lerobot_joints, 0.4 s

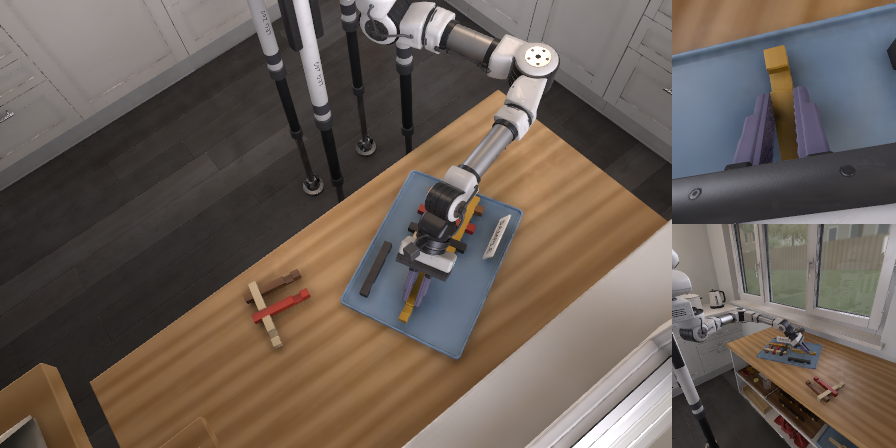R joints -26 88 95 104 107 43 -20, 751 -364 26, 30 -64 -71, -91 -42 0, 17. Torso joints 629. Base. Camera 1024 -606 1092, -43 19 -88, 60 79 -13
{"j1.pos": -25.6, "j2.pos": 87.8, "j3.pos": 94.7, "j4.pos": 104.1, "j5.pos": 107.4, "j6.pos": 42.9, "j7.pos": -20.3, "grip.pos": 15, "t1.pos": 628.9, "forward.pos": 0.0, "left.pos": 0.0, "turn_left.pos": 0.0}

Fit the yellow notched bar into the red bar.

{"j1.pos": -22.4, "j2.pos": 93.3, "j3.pos": 90.0, "j4.pos": 107.5, "j5.pos": 112.5, "j6.pos": 50.8, "j7.pos": -38.0, "grip.pos": 9, "t1.pos": 628.8, "forward.pos": 0.0, "left.pos": -0.1, "turn_left.pos": 0.0}
